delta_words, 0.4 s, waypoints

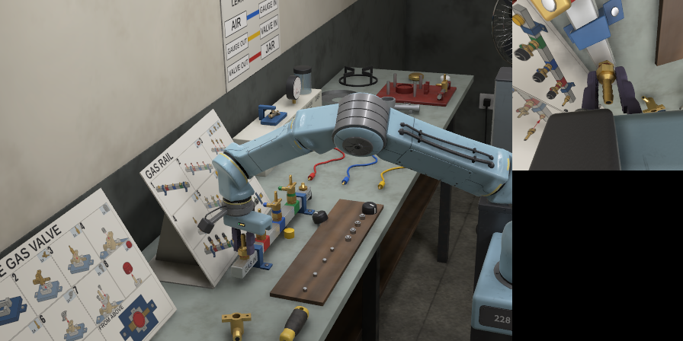R -79 853 1570, -1 100 0, 82 1 -57, 23. Base. Camera 925, -2 39 92, 100 5 0

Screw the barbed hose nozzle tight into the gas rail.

R left 3 near 11 ccw 51 open 8 B500500500
